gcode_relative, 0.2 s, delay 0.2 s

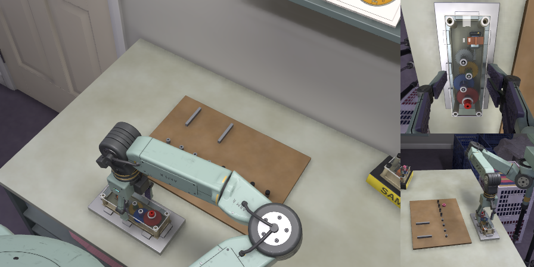R 502 240 67, 1 -1 -100, 99 14 1, 68. Base. Camera 148 -277 1148, 46 40 -80, 66 -75 1

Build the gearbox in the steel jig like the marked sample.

G91 G1 X17.0 Y-6.2 Z20.6 A0.0 B0.0 C0.0 S28.8
